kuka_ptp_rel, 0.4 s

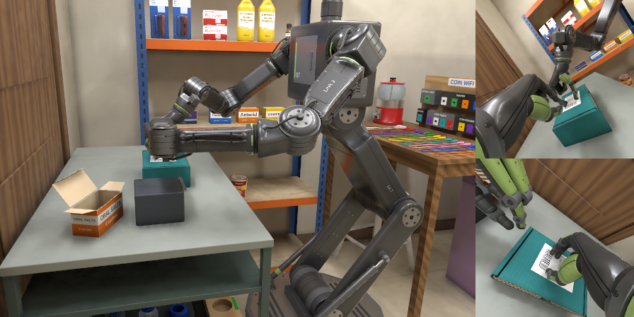R joints 48 17 -58 95 20 -84 60, 537 -22 81, 1 8 -100, 100 0 1, 30, tips 15 24 124, 24 70 126, 7 69 125, -10 40 66, -21 39 59. L joints 48 28 -43 57 130 -74 -89, 537 86 131, -1 -72 -70, -4 70 -71, 2, tips 15 -34 125, 16 -59 125, 7 -43 74, -10 -41 66, -22 -39 59. Torso joints 423. Base. Camera 593 1127 372, -24 -94 -26, -97 24 2

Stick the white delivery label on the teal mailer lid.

R: PTP_REL {A1 1.15, A2 -1.29, A3 0.35, A4 0.27, A5 0.27, A6 -2.02, A7 0.06}
R: GRIP(31.2)
L: PTP_REL {A1 -0.14, A2 0.17, A3 0.03, A4 0.42, A5 0.01, A6 0.15, A7 0.11}
